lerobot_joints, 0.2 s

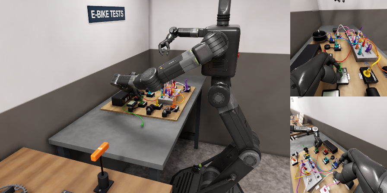R joints 86 78 -86 79 136 -73 -25, 429 -400 1113, -29 50 -82, 86 50 0, 12, tips 15 28 124, 15 66 125, 6 43 74, -10 40 66, -21 39 59. L joints 57 14 -63 46 106 -79 -45, 465 24 889, -55 -16 -82, -26 97 -1, 0, tips 14 -38 124, 16 -58 126, 7 -44 64, -10 -41 58, -21 -40 52. Torso joints 388. Base. Camera -79 1299 1421, 35 -87 -35, -93 -37 -2
{"right_j1.pos": 86.1, "right_j2.pos": 78.2, "right_j3.pos": -85.8, "right_j4.pos": 78.5, "right_j5.pos": 136.0, "right_j6.pos": -72.9, "right_j7.pos": -25.4, "right_grip.pos": 13, "right_thumb_x.pos": 15.3, "right_thumb_y.pos": 27.6, "right_thumb_z.pos": 123.8, "right_index_x.pos": 15.4, "right_index_y.pos": 66.4, "right_index_z.pos": 125.1, "right_middle_x.pos": 6.4, "right_middle_y.pos": 43.3, "right_middle_z.pos": 74.0, "right_ring_x.pos": -10.0, "right_ring_y.pos": 40.4, "right_ring_z.pos": 66.2, "right_little_x.pos": -21.3, "right_little_y.pos": 39.3, "right_little_z.pos": 59.5, "left_j1.pos": 57.2, "left_j2.pos": 13.8, "left_j3.pos": -62.9, "left_j4.pos": 46.2, "left_j5.pos": 105.6, "left_j6.pos": -79.1, "left_j7.pos": -45.0, "left_grip.pos": 0, "left_thumb_x.pos": 13.8, "left_thumb_y.pos": -37.8, "left_thumb_z.pos": 123.8, "left_index_x.pos": 16.4, "left_index_y.pos": -58.2, "left_index_z.pos": 125.6, "left_middle_x.pos": 6.6, "left_middle_y.pos": -43.6, "left_middle_z.pos": 63.8, "left_ring_x.pos": -9.6, "left_ring_y.pos": -40.8, "left_ring_z.pos": 57.6, "left_little_x.pos": -21.3, "left_little_y.pos": -40.0, "left_little_z.pos": 52.1, "t1.pos": 388.5, "forward.pos": 0.0, "left.pos": 0.0, "turn_left.pos": 0.0}

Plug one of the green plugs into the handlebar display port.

{"right_j1.pos": 86.1, "right_j2.pos": 78.2, "right_j3.pos": -85.8, "right_j4.pos": 78.5, "right_j5.pos": 136.0, "right_j6.pos": -72.9, "right_j7.pos": -25.4, "right_grip.pos": 13, "right_thumb_x.pos": 15.4, "right_thumb_y.pos": 27.5, "right_thumb_z.pos": 123.8, "right_index_x.pos": 15.3, "right_index_y.pos": 66.6, "right_index_z.pos": 125.1, "right_middle_x.pos": 6.3, "right_middle_y.pos": 43.3, "right_middle_z.pos": 74.1, "right_ring_x.pos": -10.1, "right_ring_y.pos": 40.5, "right_ring_z.pos": 65.7, "right_little_x.pos": -20.8, "right_little_y.pos": 39.5, "right_little_z.pos": 59.5, "left_j1.pos": 57.0, "left_j2.pos": 13.9, "left_j3.pos": -62.9, "left_j4.pos": 46.3, "left_j5.pos": 105.5, "left_j6.pos": -78.9, "left_j7.pos": -45.2, "left_grip.pos": 0, "left_thumb_x.pos": 21.3, "left_thumb_y.pos": -73.7, "left_thumb_z.pos": 103.9, "left_index_x.pos": 23.6, "left_index_y.pos": -21.0, "left_index_z.pos": 103.4, "left_middle_x.pos": 6.6, "left_middle_y.pos": -44.6, "left_middle_z.pos": 62.8, "left_ring_x.pos": -10.6, "left_ring_y.pos": -41.8, "left_ring_z.pos": 56.6, "left_little_x.pos": -20.9, "left_little_y.pos": -40.2, "left_little_z.pos": 51.8, "t1.pos": 388.5, "forward.pos": 0.0, "left.pos": 0.1, "turn_left.pos": 0.0}
